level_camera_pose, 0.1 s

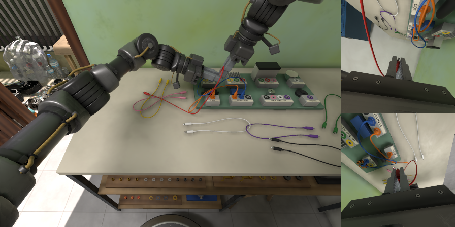R 185 336 471, -28 96 5, -17 0 -98, 10. L 173 360 473, 95 26 -17, 17 0 98, 11. Base. Camera 536, 0 77 64, 100 0 0
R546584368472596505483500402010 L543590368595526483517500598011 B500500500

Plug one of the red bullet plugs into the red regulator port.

R546584367472596505482500402000 L543590369595526483517500599025
